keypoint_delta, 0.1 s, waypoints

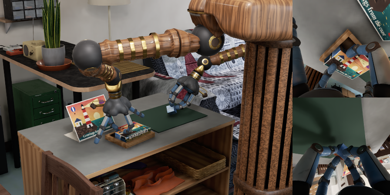R 152 784 2134, -58 75 -31, -40 -59 -70, 35, tips 0 -27 178, 17 0 174, 0 27 178, -18 0 174. L -119 801 1834, 11 99 10, -71 0 70, 46, tips 0 32 163, 145 0 158, 0 -33 163, -146 0 158. Base. Camera 857, 0 33 95, 100 0 0

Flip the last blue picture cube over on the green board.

R501501501473479499522517500t500508496i499500500m500489495r501500499 L500497499497500505505501500t500500500i501500499m500499500r500500499 B500500500
